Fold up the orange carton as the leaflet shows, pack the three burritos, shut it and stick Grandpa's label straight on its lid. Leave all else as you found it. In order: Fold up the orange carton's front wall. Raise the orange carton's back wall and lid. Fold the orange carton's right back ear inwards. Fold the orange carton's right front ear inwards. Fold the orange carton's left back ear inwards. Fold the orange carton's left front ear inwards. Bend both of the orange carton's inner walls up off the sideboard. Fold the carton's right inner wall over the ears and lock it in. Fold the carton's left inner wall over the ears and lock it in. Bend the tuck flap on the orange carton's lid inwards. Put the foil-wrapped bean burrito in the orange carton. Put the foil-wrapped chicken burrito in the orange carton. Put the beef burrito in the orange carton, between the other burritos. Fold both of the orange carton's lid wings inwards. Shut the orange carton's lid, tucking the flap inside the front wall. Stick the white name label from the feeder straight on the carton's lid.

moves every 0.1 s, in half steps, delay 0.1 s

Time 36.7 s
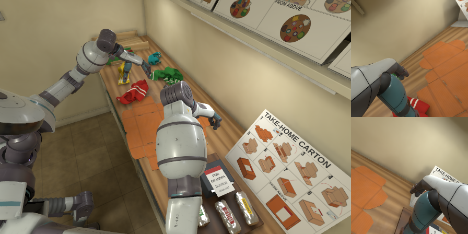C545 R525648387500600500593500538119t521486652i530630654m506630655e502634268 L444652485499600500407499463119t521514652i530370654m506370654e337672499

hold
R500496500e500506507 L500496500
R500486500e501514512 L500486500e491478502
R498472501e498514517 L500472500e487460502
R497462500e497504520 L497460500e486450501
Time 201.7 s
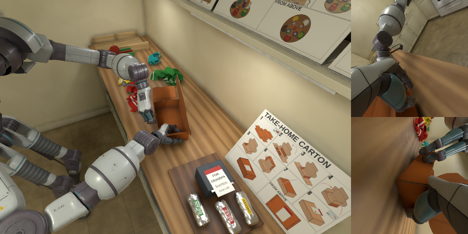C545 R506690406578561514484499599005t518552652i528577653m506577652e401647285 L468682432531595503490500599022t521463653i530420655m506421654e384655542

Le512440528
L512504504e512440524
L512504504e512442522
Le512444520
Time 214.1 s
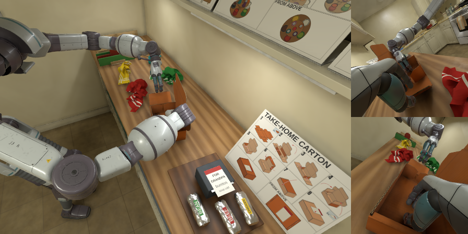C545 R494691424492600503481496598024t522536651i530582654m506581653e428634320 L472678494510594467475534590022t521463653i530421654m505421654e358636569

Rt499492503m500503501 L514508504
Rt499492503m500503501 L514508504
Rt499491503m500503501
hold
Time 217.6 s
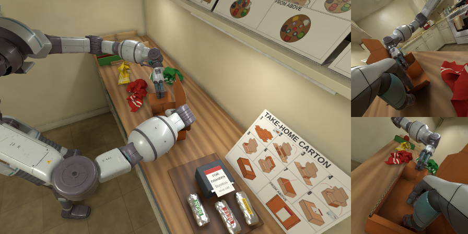C545 R493690424491599506480493598029t521533653i530583654m505583655e428635320 L474687489509594467477534591012t522458653i530426655m505427654e362641565

Lt500496500i500505500m500505500
Lt500496500i500505500m500505500
Lt500496500i500505500m500501500
Lt500499500i500502500m500501500
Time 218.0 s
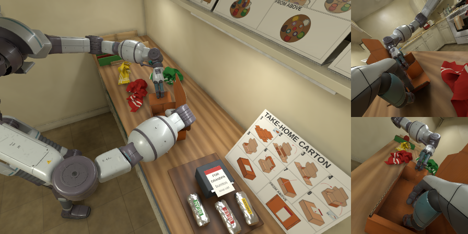C545 R493690424491599506480493598030t521533653i530583654m505583655e428635320 L474687489509594467477534591003t522455654i530431655m505431655e362641565

Lt501492497i499505498m501503498
Lt501484494i499509496m501507497
L506502498t502479492i499513494m501508496
Rt502488501 L508480488
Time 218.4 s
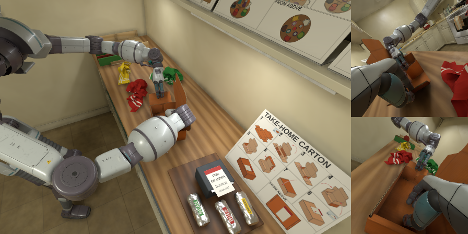C545 R493690424491599506480493598030t521533653i530583654m505583655e428635320 L474687489509594467477534591000t522452653i529432655m506432655e362641565

L512458476504500502500i500513494m500508496e514478502
L514446464514500504500i500513495e532466498
L516448456526500508500e546458492
L516456452534500510500e558458484
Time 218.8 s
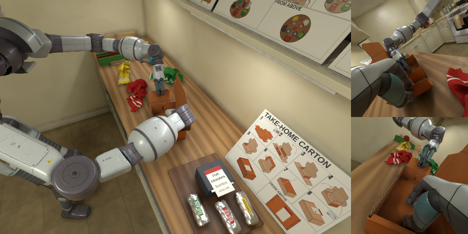C545 R493691425491599506480493598031t521532652i530583654m505583655e428635320 L476678484507596473477528593000t521450652i530432654m505432654e365637565

L516464452536500510500e564458476
Rt501489503 L516470452538500510500
L516472452538500508500
L518478446538500508500
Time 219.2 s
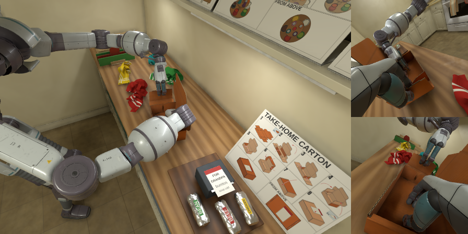C545 R493691425491599506480493598030t522532653i530583654m505583655e428635320 L478670475500600499476501597000t521450652i530433654m505432654e378629560

L520482440536500510500
Rt501489502 L522486434536500510500
L522490432536500510500e584466428
Rt501490502 L522496432534500508500e578468426
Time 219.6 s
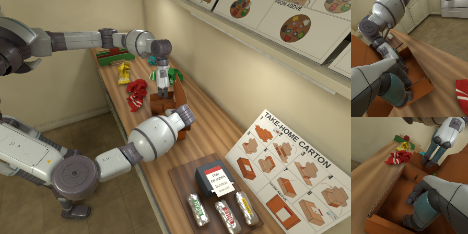C545 R493690425491599506480493598030t521532653i530583654m505583655e428635320 L480666464494597525476474594000t521450652i530433654m505432654e395623549

L520504438528500508500t502488496i499510496m501507497e566472430
L516506460516500504500t500496499i500503499m500502499e540486452
L510504484506500502500t500501500i500499500m500499500
hold
